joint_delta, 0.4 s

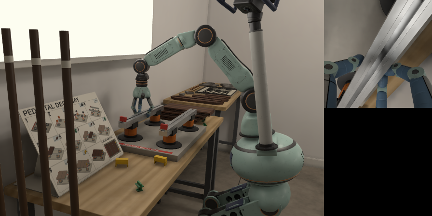R joints -9 24 88 -3 58 12, 510 73 117, -2 -2 -100, 100 -3 -2, 28, tips 0 -35 147, 7 14 141, -7 14 140. Torso joints 140. Base. Camera -104 1478 499, 33 -92 -22, -94 -35 5

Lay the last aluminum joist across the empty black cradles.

R495502501499497506485t500544475i501470490m499471490 B500500500
